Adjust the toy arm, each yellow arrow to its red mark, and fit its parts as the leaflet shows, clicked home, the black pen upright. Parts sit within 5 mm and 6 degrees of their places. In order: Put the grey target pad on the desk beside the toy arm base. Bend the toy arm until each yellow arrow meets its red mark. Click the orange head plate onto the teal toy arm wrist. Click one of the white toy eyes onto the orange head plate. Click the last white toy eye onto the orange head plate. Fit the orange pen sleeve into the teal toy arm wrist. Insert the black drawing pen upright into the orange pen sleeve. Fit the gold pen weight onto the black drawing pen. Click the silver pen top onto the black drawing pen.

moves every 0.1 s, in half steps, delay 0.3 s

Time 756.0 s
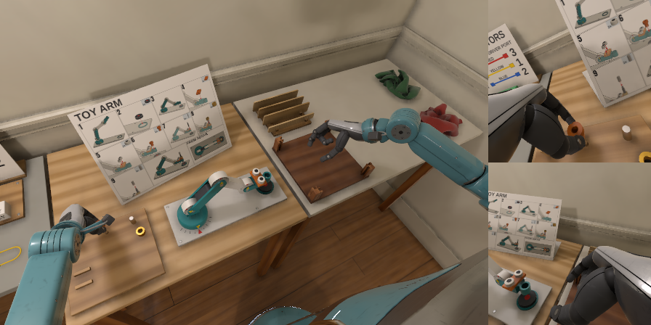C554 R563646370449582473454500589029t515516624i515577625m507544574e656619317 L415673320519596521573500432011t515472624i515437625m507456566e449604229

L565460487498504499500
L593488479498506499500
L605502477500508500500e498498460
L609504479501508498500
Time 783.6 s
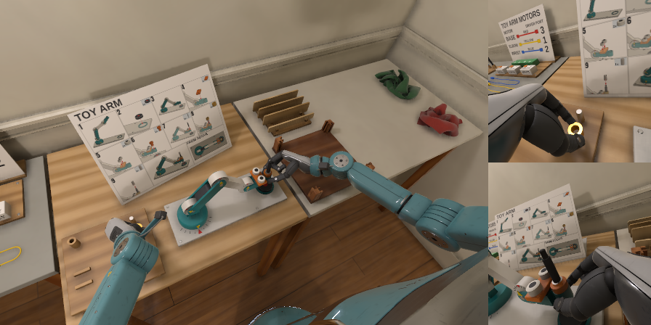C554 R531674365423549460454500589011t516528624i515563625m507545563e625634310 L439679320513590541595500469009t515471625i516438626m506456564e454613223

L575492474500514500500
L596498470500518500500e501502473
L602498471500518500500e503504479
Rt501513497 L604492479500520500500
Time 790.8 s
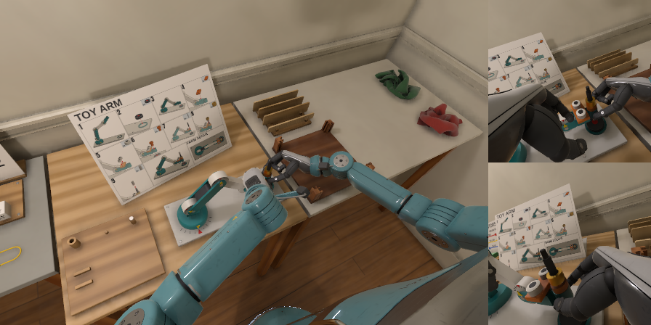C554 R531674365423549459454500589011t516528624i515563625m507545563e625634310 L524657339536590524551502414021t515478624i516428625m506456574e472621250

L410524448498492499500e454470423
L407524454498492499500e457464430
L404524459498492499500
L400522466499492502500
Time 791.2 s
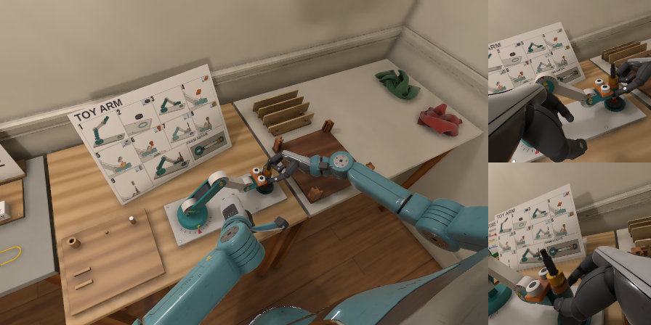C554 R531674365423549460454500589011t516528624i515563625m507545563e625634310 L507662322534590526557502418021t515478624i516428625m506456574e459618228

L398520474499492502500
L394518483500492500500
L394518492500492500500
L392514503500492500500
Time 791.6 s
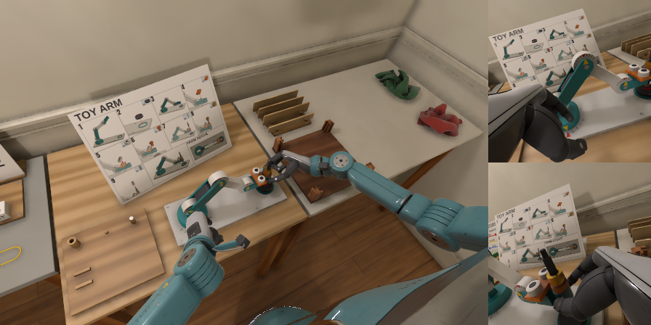C554 R531674365423549460454500589011t516528624i515563625m507545563e625634310 L487667314533591527562501421021t515478624i516428625m506456574e452610216

L394510513498490499500e483472506
L396508521500490500500e485476519
L396506528500492500500
L398504534500492500500
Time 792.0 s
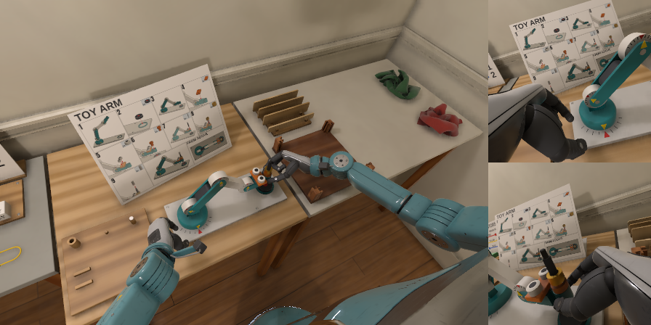C554 R531674365423549460454500589011t516528624i515563625m507545563e625634310 L467670312532591528565501424021t515478624i516428625m506456574e449605213

L404504535500492500500
L412504533500494500500
L424502528499494502500
L444500521
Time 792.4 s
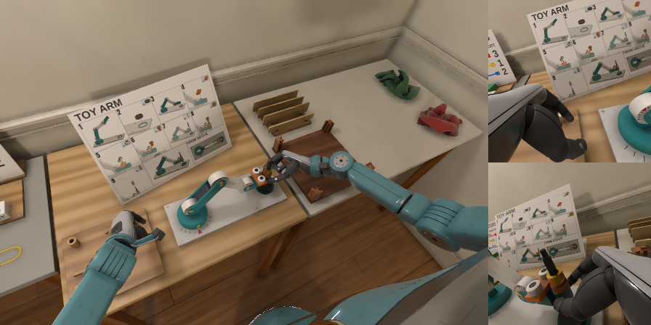C554 R531674365423549460454500589011t516528624i515563625m507545563e625634310 L443671319530590530571500429021t515478624i516428625m506456574e446601220

L468500512500496500500
L484500504
hold
hold
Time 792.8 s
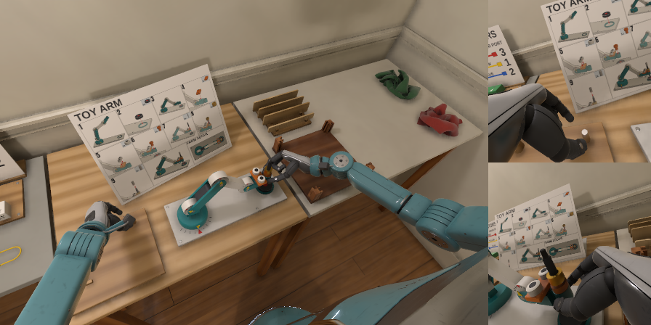C554 R531674365423549460454500589011t516528624i515563625m507545563e625634310 L429672324529591531573500431021t515478624i516428625m506456574e446599228

Rt501513496
hold
hold
hold
L503502499
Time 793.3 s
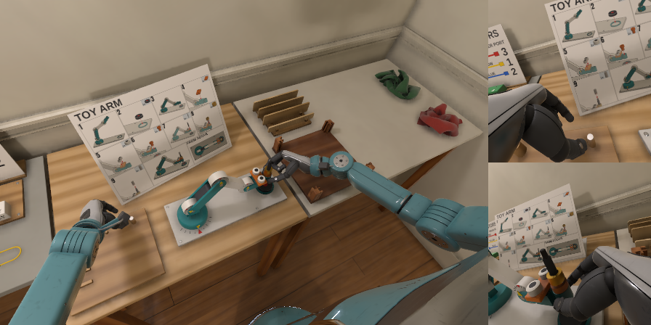C554 R531674365423549460454500589011t515527624i515563625m507545563e625634310 L428672325529590531573500432021t515478624i516428625m506456574e446599228

hold
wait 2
L503512502i500499500
L508526507t500494499i500506499m500500499
L514538512t500499500i500501500m499500500
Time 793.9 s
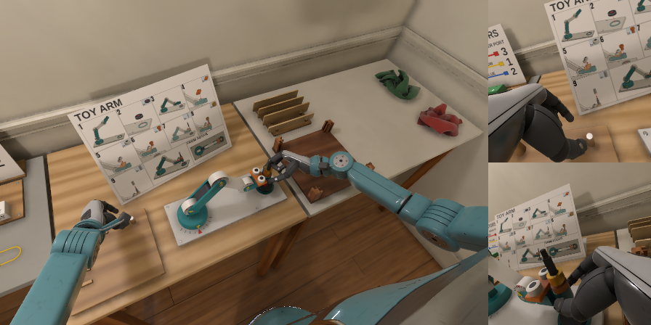C554 R531674365423549460454500589011t515527624i515563625m507545563e625634310 L428672325529590531573500432021t515478624i516428625m506456574e446599228

L514542515t500497500i500502500
L514538512t501489498i501510498m500500498
L508528509t500500501i500501500m500500501
L502516504t500493499i500507499m500500499
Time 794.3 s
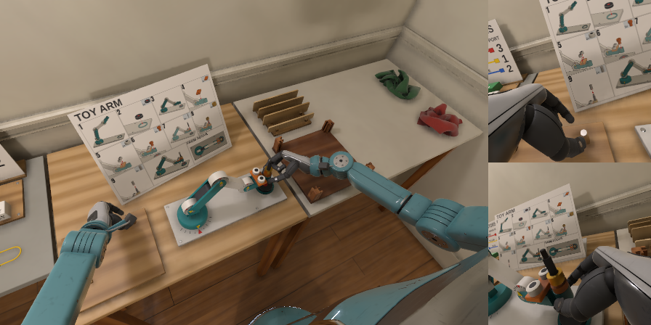C554 R531674365423549460454500589011t515527624i515563625m507545563e625634310 L430679327529590531573500432017t515475624i516431625m506456574e449604232

L500506500t499506501i499495501m500500502
Li499496501m500500501
hold
hold
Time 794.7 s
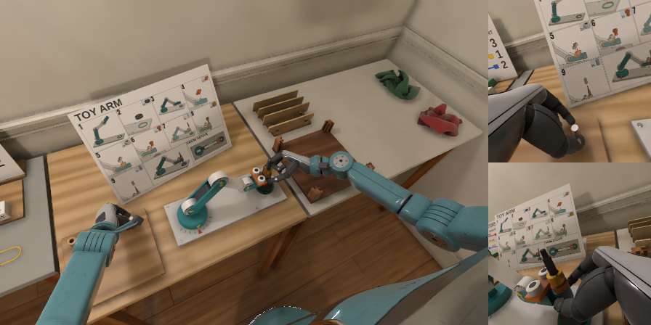C554 R531674365423549460454500589011t515527624i515563625m507545563e625634310 L431683328529590531573500432008t516470623i516436624m506456573e451606234

Lt500496500i500504500
hold
Li500505500
Lt500497500i500505500
Lt500497500i500505500
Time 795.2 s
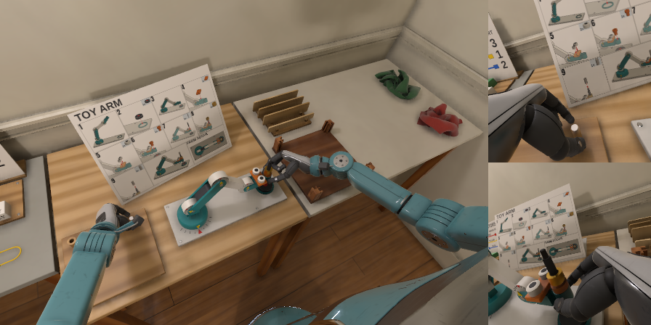C554 R531674365423549460454500589011t515527624i515563625m507545563e625634310 L431683328529590531573500432014t515473624i515433625m506456574e451606234

Li500505500
Lt500497500i501505500
Lt500497500i501505500
Lt500501500i500501499
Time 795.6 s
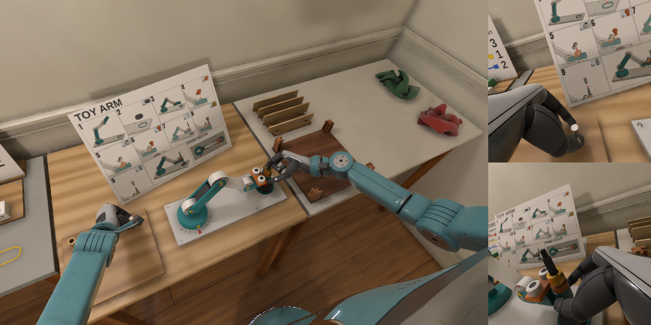C554 R531674365423549460454500589011t515527624i515563625m507545563e625634310 L431683328529590531573500432007t515469624i515438625m506456574e451606234

Lt501492498i501509497m500500499
Lt502483494i503517493m500500497
Lt502476491i504522490
L500492500m500500497
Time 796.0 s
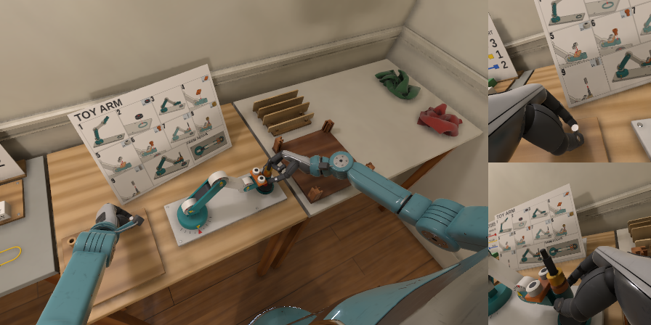C554 R531674365423549460454500589011t515527624i515563625m507545563e625634310 L431683328529590531573500432004t515468624i516442626m506456574e451606234

L500478500i503522490m500500497
L500466500t503478491m500500497
L498464499m500500497
L500472500
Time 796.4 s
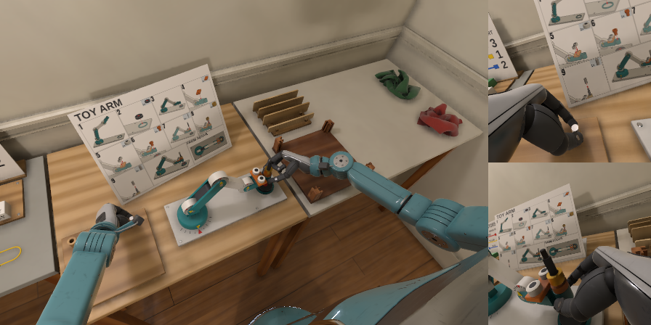C554 R531674365423549460454500589012t515527624i515563625m507545563e625634310 L431682328529590531573500432002t515466624i517444625m506456571e450605233

Lt504478492m500500497
hold
Lm500500497
hold
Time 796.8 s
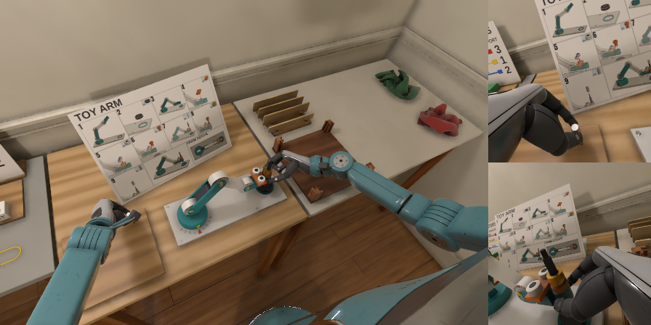C554 R531674365423549460454500589011t515527624i515563625m507545563e625634310 L431676328529591531573500432001t515466623i518443625m506456568e448603231

L500498500m500499498
L506484497
L518474492500502500500
L544480479500504500500e491490467
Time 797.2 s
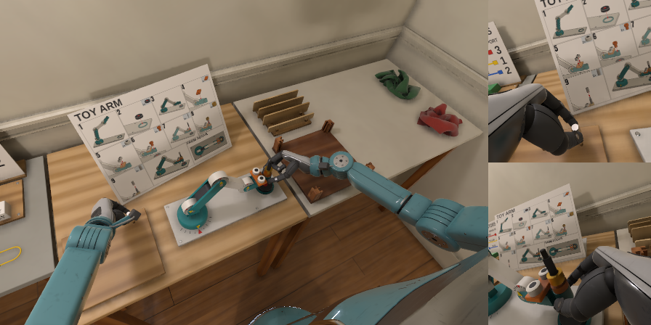C554 R531674365423549460454500589011t515527624i515563625m507545563e625634310 L431675328529590531573500432001t515466624i518443625m506456564e448603231

L571494469500506500500
L590502459500508500500
L598504457500508500500
L599502460500508500500t505478491m500500499
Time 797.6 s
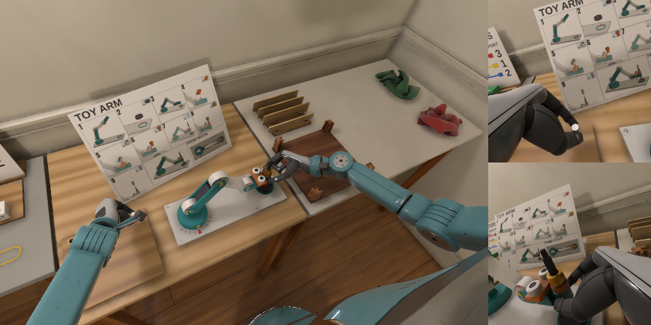C554 R531674365423549460454500589012t515527624i515563625m507545563e625634310 L438672325529591531572500431002t515466624i518443625m506455563e447601227

L600498465501508498500
L604492474501508498500
L606484484500510500500e509516496
L605476498498510499500e510518515
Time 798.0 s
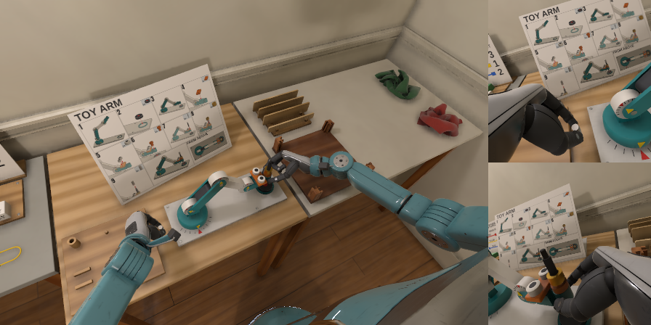C554 R531674365423549460454500589012t515527624i515563625m507545563e625634310 L461672316531590529568500427002t516466624i518443625m506455563e449605215

L602470510498510499500e515522527
L599464520500510500500e518526540
L596458530500508500500e520526553
L589454537500508500500
